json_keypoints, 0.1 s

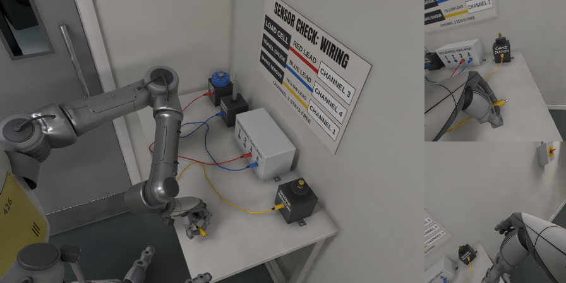R 470 -81 328, 45 74 -49, 84 -55 -5, 104, tips 9 -10 133, 25 112 135, 7 113 135, -11 113 131. L 515 137 48, 24 -30 -92, -76 -65 2, 1, tips 18 -39 122, 19 -64 123, 7 -48 70, -11 -46 63. Camera 525 -321 894, 4 70 -71, 100 -6 0
{"right": {"points": [415.4, -169.5, 387.6, 418.2, -46.9, 331.2, 521.7, -114.4, 325.2], "thumb": [8.8, -9.9, 133.1], "index": [24.9, 112.2, 134.9], "middle": [6.5, 112.7, 135.4], "ring": [-11.4, 113.1, 131.4]}, "left": {"points": [485.9, 173.1, 159.0, 506.6, 129.8, 48.5, 522.5, 143.4, 48.1], "thumb": [17.7, -38.6, 121.7], "index": [18.8, -63.5, 122.6], "middle": [7.1, -47.8, 70.0], "ring": [-10.8, -45.6, 62.6]}}

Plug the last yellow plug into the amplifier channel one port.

{"right": {"points": [415.3, -169.6, 387.6, 418.2, -47.1, 331.1, 521.6, -114.6, 325.3]}, "left": {"points": [490.6, 211.4, 181.4, 516.6, 170.0, 71.3, 529.8, 185.1, 70.6], "thumb": [17.7, -44.1, 120.2], "index": [19.8, -59.1, 121.6], "middle": [7.1, -47.6, 70.3], "ring": [-10.8, -45.6, 62.1]}}
